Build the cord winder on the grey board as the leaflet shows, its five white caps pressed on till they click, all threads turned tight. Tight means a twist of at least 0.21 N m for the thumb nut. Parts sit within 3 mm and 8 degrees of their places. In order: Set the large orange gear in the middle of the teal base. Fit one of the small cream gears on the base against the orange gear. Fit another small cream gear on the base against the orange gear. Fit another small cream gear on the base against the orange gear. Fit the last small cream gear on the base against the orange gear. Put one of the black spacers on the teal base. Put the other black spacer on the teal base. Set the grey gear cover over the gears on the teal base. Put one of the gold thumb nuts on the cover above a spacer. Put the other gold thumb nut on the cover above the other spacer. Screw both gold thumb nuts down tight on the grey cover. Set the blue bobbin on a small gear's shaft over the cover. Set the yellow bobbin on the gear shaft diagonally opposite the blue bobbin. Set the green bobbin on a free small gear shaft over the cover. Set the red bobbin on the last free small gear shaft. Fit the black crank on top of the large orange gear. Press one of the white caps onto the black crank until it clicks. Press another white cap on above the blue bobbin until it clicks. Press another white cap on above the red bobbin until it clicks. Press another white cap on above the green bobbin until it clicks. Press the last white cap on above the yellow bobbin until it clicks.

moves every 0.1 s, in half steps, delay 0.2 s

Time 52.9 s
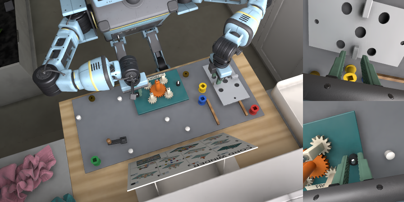C562 R467752396500600500404500471019e390699387 L557748411500600500529500404033e601690473

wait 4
R500500500
R501502498
hold
R502502501
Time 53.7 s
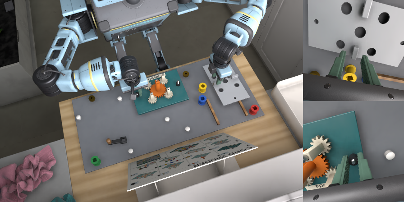C562 R467752396500600500404500471019e390699387 L557748410500600500529500404033e601690473

R500500503
R499500502
hold
hold
